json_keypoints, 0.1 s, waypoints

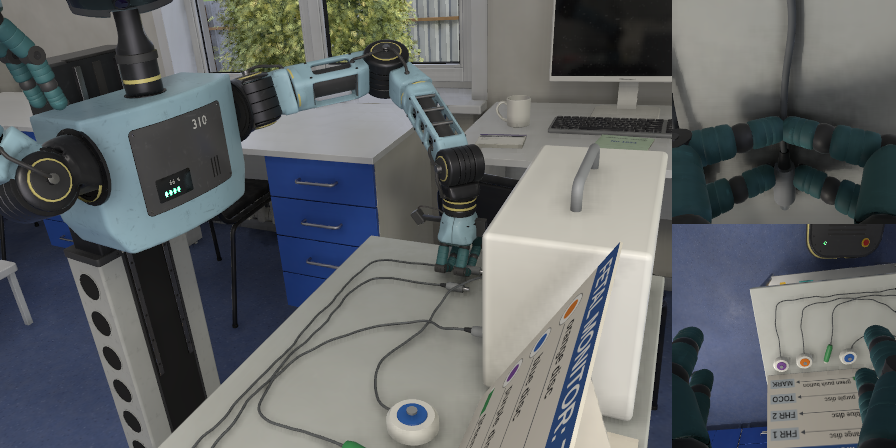R 294 -372 1272, 0 0 -100, 0 100 0, 112, tips 19 -66 131, 19 66 131, -19 66 131, -19 -66 131. L 476 281 793, -2 -1 -100, -9 100 0, 0, tips 19 5 108, 19 -6 108, -19 -12 107, -19 13 107. Base. Camera 883 -640 1379, -54 73 -42, 83 55 -10
{"right": {"points": [294.6, -372.0, 1392.3, 294.4, -437.7, 1272.2, 294.4, -306.0, 1272.4], "thumb": [18.6, -65.9, 131.2], "index": [18.6, 65.7, 131.2], "middle": [-18.6, 65.7, 131.2], "ring": [-18.6, -65.7, 131.2]}, "left": {"points": [477.8, 282.0, 912.8, 474.7, 291.2, 792.7, 476.5, 271.3, 792.8], "thumb": [18.6, 4.5, 107.9], "index": [18.6, -6.0, 108.0], "middle": [-18.6, -12.1, 107.3], "ring": [-18.6, 13.2, 107.2]}, "base": [0.0, 0.0, 0.000]}

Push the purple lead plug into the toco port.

{"right": {"points": [294.4, -372.1, 1392.3, 294.3, -437.8, 1272.3, 294.2, -306.1, 1272.4]}, "left": {"points": [479.7, 278.5, 954.4, 476.4, 287.6, 834.3, 478.2, 267.7, 834.4], "thumb": [18.6, -4.9, 99.7], "index": [18.6, 9.3, 94.5], "middle": [-18.6, 2.9, 94.9], "ring": [-18.6, -2.6, 94.8]}, "base": [-0.1, 0.0, 0.000]}
